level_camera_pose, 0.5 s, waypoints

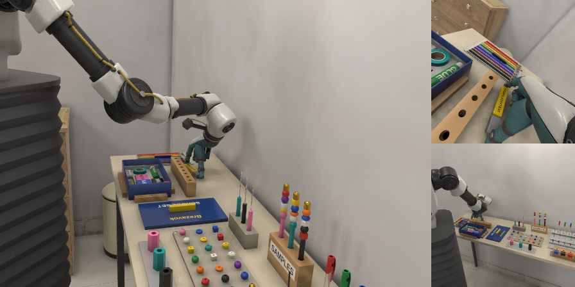R -44 480 1261, -12 99 -7, -41 2 91, 77, tips 15 -16 122, 21 108 123, 6 43 74, -10 41 66, -21 39 60. Base. Camera 494, 2 29 96, 100 -5 0
R489620565488599493459502591077t500500500i500500500m500500500r500500500l500500500 B500500500

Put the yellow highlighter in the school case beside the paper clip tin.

R489617565488599493459502591062t500502500i500496501r500500499
